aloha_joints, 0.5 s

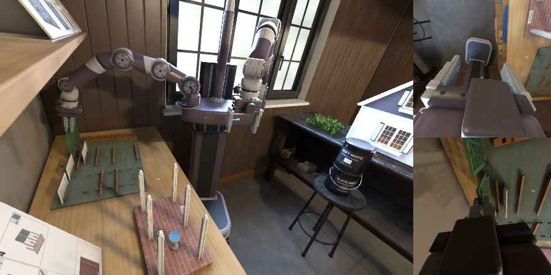R joints 84 65 2 59 2 44 79, 128 -771 988, 5 -17 -98, -26 95 -18, 10. L joints -28 22 4 100 0 55 28, 414 0 1161, 0 0 -100, 0 -100 0, 94. Torso joints 815. Base. Camera 1042 -256 1448, -87 17 -46, 14 98 11
[-0.484, 0.376, 0.076, 1.737, 0.001, 0.953, 0.484, 1.00, 1.467, 1.130, 0.029, 1.029, 0.040, 0.773, 1.381, 0.11, 0.815, 0.000, 0.000, 0.000]

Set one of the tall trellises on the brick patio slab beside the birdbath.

[-0.486, 0.377, 0.076, 1.736, 0.001, 0.954, 0.485, 1.00, 1.467, 1.138, 0.025, 1.017, 0.038, 0.784, 1.382, 0.02, 0.815, 0.000, 0.000, 0.000]
